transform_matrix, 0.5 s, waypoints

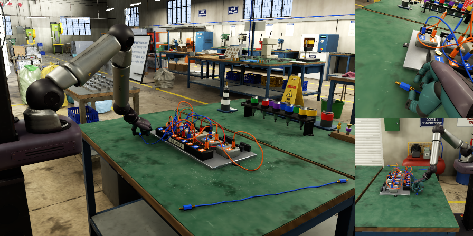R 537 284 11, 8 40 -91, 98 -20 0, 9, tips 18 30 106, 17 64 108, 7 43 74, -10 40 66, -22 40 59. Base. Camera -91 -1014 510, 53 80 -27, 84 -55 0
matrix: 0.179 0.981 0.079 0.537 0.897 -0.196 0.397 0.284 0.405 -0.001 -0.914 0.011; gripper: 0.009; thumb: 0.018 0.030 0.106; index: 0.017 0.064 0.108; middle: 0.007 0.043 0.074; ring: -0.010 0.040 0.066; little: -0.022 0.040 0.059
base: 0.000 0.000 0.000

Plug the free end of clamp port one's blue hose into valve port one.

matrix: 0.186 0.978 0.090 0.538 0.894 -0.206 0.398 0.288 0.408 0.007 -0.913 -0.005; gripper: 0.010; thumb: 0.018 0.029 0.106; middle: 0.006 0.043 0.074; ring: -0.010 0.041 0.065
